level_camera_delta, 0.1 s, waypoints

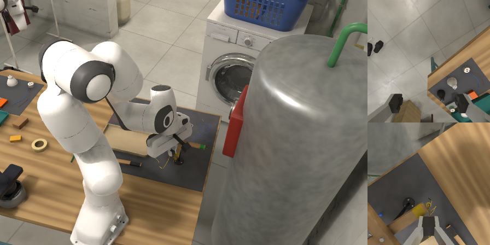R 31 1082 887, 19 96 -23, -73 -2 -68, 0. L -735 991 1563, 4 100 5, 55 2 -83, 80. Camera 1218, 5 72 70, 100 -7 0

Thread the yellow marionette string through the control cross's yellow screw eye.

R500499501500500500513 L499500500500502500500
